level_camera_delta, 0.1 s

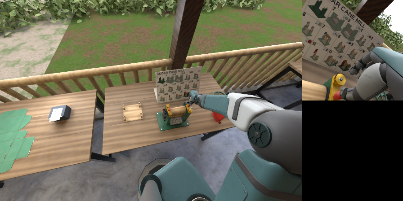R 281 639 406, 1 100 7, 18 -7 98, 21, tips 15 24 124, 15 76 126, 7 43 74. Base. Head 60 57. Camera 1628, 0 84 54, 100 0 0

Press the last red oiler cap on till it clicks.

R501518497500500500519t500480501i500500500m500500500 B500500500 E500500
